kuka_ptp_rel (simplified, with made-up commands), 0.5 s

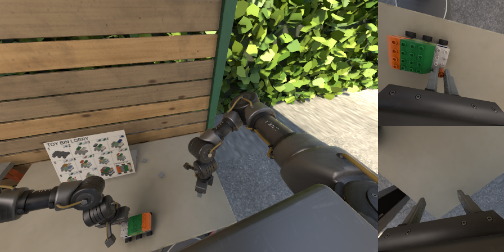R joints 81 20 -121 125 -66 -26 -43, 338 -169 151, 0 0 -100, 82 -58 0, 78. L joints 68 34 -113 118 -66 -33 -15, 335 226 95, 0 0 -100, 11 99 0, 14. Torso joints 896. Base. Camera 126 -28 816, 68 -24 -70, -33 -94 0

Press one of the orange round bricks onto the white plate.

R: PTP_REL {A1 0.01, A2 0.03, A3 -0.02, A4 0.13, A5 -0.02, A6 -0.08, A7 0.09}
L: PTP_REL {A1 0.25, A2 -0.02, A3 0.03, A4 0.44, A5 -0.35, A6 -0.02, A7 0.49}
L: GRIP(24.3)
